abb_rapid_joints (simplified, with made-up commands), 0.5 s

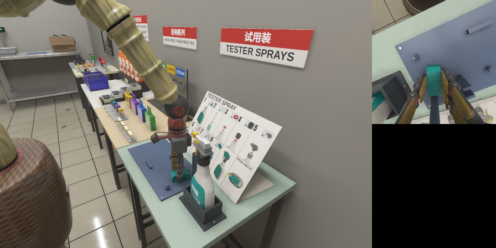R joints 18 28 34 87 1 31 2, 581 -171 31, 0 1 -100, 35 94 1, 31. Torso joints 252. Camera 297 -689 548, 47 76 -46, 85 -53 0
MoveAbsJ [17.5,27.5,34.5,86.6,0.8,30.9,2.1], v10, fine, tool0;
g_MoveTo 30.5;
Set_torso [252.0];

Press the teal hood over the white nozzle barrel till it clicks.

MoveAbsJ [17.5,22.5,33.0,89.3,0.7,34.8,2.1], v100, fine, tool0;
g_MoveTo 20.0;
